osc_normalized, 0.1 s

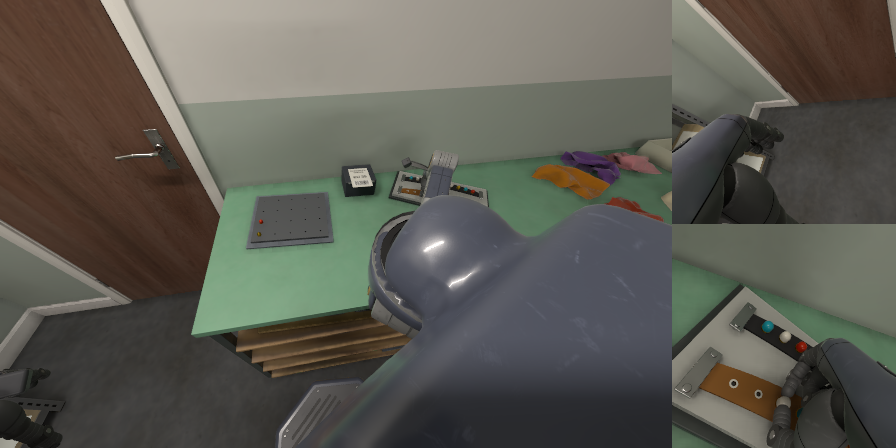R 262 -794 24, 0 0 -100, 32 -95 0, 3, tips 18 34 106, 19 58 107, 7 45 62, -10 43 55, -22 42 51. L 441 220 149, 0 0 -100, -100 0 0, 96, tips 15 12 123, 21 -106 124, 4 -106 125, -13 -107 122, -28 -104 102. Base. Head -50 48. Camera 82 -58 598, 43 -51 -74, -76 -65 0

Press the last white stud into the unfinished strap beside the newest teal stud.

[-0.001, -0.003, 0.042, 0.004, 0.001, 0.000, 0.87, 0.000, 0.000, 0.000, 0.000, 0.000, 0.000, 0.000, 0.000, 0.000, 0.000, 0.000, 0.000, 0.000, 0.000, 0.000, 0.000, -0.005, 0.001, 0.004, 0.001, 0.000, -1.00, 0.000, 0.000, 0.000, 0.000, 0.000, 0.000, 0.000, 0.000, 0.000, 0.000, 0.000, 0.000, 0.000, 0.000, 0.000, 0.000, 0.000, 0.000, 0.000, 0.000]
